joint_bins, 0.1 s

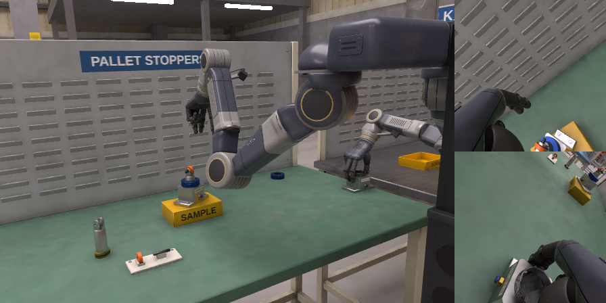R joints 64 54 -66 70 86 -97 -89, 452 -325 47, 0 0 -100, 0 100 0, 58, tips 15 10 125, 24 83 125, 6 83 125, -9 40 60, -21 39 54. L joints 25 58 -18 98 24 -115 7, 539 265 279, 0 0 -100, -100 0 0, 96, tips 15 12 123, 23 -106 124, 6 -106 125, -10 -40 66, -21 -39 60. Torso joints 630. Base. Camera -445 729 455, 86 -47 -22, -48 -87 -4

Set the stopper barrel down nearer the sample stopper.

128 129 129 130 129 126 131 115 128 128 128 128 128 128 128 128 128 128 129 127 127 129 126 130 127 129 128 129 129 126 220 128 122 128 128 134 128 128 134 128 128 128 128 128 128 128 128 128 128 128
